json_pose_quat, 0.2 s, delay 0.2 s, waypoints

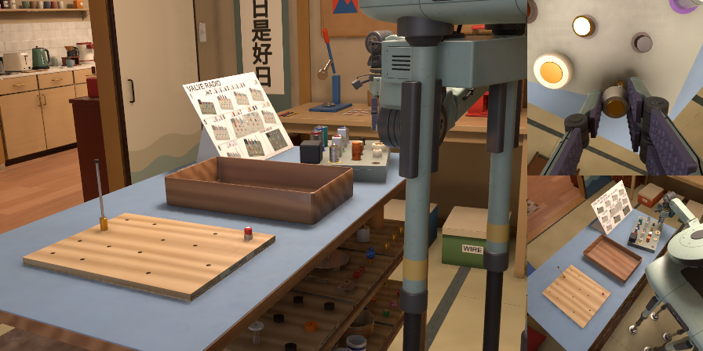R 644 -382 117, 0 1 -100, 80 -60 -1, 24. Base. Camera -558 1004 439, 77 -59 -25, -62 -78 -4
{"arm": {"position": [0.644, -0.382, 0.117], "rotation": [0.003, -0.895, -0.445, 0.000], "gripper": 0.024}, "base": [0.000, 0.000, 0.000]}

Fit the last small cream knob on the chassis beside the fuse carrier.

{"arm": {"position": [0.648, -0.387, 0.098], "rotation": [-0.001, -0.895, -0.445, -0.001], "gripper": 0.000}}
